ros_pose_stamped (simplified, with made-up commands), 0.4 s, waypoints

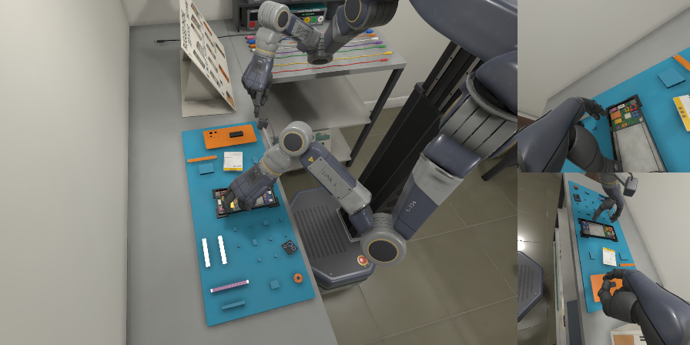R 342 -231 917, -13 -14 -98, 65 74 -19, 0, tips 33 78 94, 28 109 121, 5 40 64, -10 37 59, -22 38 55. L 464 85 857, 0 0 -100, -97 -24 0, 80, tips 15 1 125, 23 -94 126, 6 -95 125, -10 -41 65, -22 -39 59. Base. Camera 553 447 1518, -18 -55 -82, -97 24 5
right_pose: {position: {x: 0.3417, y: -0.2308, z: 0.9166}, orientation: {x: -0.351, y: -0.932, z: 0.087, w: 0.035}}
right_gripper: {position: 0.0000}
right_thumb: {thumb_x: 0.0329, thumb_y: 0.0777, thumb_z: 0.0944}
right_index: {index_x: 0.0284, index_y: 0.1094, index_z: 0.1211}
right_middle: {middle_x: 0.0053, middle_y: 0.0404, middle_z: 0.0639}
right_ring: {ring_x: -0.0096, ring_y: 0.0374, ring_z: 0.0588}
right_little: {little_x: -0.0219, little_y: 0.0376, little_z: 0.0546}
left_pose: {position: {x: 0.4641, y: 0.0848, z: 0.8571}, orientation: {x: 0.788, y: -0.616, z: -0.001, w: 0.002}}
left_gripper: {position: 0.0802}
left_thumb: {thumb_x: 0.0151, thumb_y: 0.0007, thumb_z: 0.1246}
left_index: {index_x: 0.0235, index_y: -0.0943, index_z: 0.1256}
left_middle: {middle_x: 0.0061, middle_y: -0.0949, middle_z: 0.1251}
left_ring: {ring_x: -0.0097, ring_y: -0.0406, ring_z: 0.0654}
left_little: {little_x: -0.0216, little_y: -0.0394, little_z: 0.0593}
base: {forward: 0.0000, left: 0.0000, turn_left: 0.000}

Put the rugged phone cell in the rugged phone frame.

right_pose: {position: {x: 0.3344, y: -0.3003, z: 0.9298}, orientation: {x: -0.377, y: -0.921, z: 0.088, w: 0.039}}
right_thumb: {thumb_x: 0.0330, thumb_y: 0.0777, thumb_z: 0.0948}
right_middle: {middle_x: 0.0050, middle_y: 0.0395, middle_z: 0.0638}
right_ring: {ring_x: -0.0096, ring_y: 0.0375, ring_z: 0.0587}
right_little: {little_x: -0.0222, little_y: 0.0374, little_z: 0.0553}
left_pose: {position: {x: 0.4626, y: 0.0284, z: 0.8537}, orientation: {x: 0.892, y: -0.452, z: 0.001, w: 0.000}}
left_gripper: {position: 0.0803}
left_thumb: {thumb_x: 0.0151, thumb_y: 0.0003, thumb_z: 0.1246}
left_index: {index_x: 0.0235, index_y: -0.0946, index_z: 0.1257}
left_middle: {middle_x: 0.0061, middle_y: -0.0948, middle_z: 0.1251}
left_ring: {ring_x: -0.0098, ring_y: -0.0407, ring_z: 0.0655}
left_little: {little_x: -0.0214, little_y: -0.0394, little_z: 0.0593}
